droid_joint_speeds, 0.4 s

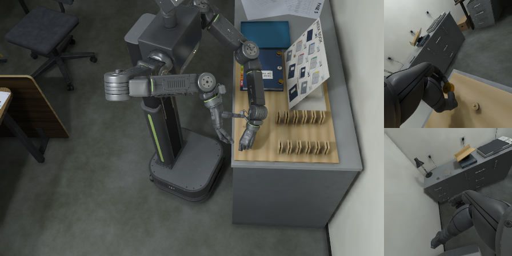R joints -4 127 15 128 -104 67 0, 496 -346 516, 83 20 -53, -4 -91 -41, 81, tips 13 -10 103, 18 89 104, 3 90 105, -11 90 102, -24 88 86. L joints 58 1 -96 56 -82 40 125, 458 -137 50, 0 -2 -100, 11 99 -2, 11, tips 15 -22 91, 14 -55 92, 6 -38 53, -8 -34 48, -18 -35 43. Torso joints 890. Base. Camera 765 -1049 1624, -31 48 -82, 89 44 -8

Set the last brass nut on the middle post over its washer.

[0.01, -0.02, -0.02, 0.00, -0.01, 0.00, -0.01, 0.00, 0.000, 0.000, 0.000, 0.000, 0.000, 0.000, 0.000, 0.000, 0.000, 0.000, 0.000, 0.000, 0.000, 0.000, 0.000, -0.20, 0.89, 0.16, 0.81, 0.02, -0.50, 0.12, 1.00, 0.000, 0.000, 0.000, 0.000, 0.000, 0.000, 0.000, 0.000, 0.000, 0.000, 0.000, 0.000, 0.000, 0.000, 0.000, 0.000, 0.000, 0.000, 0.000]
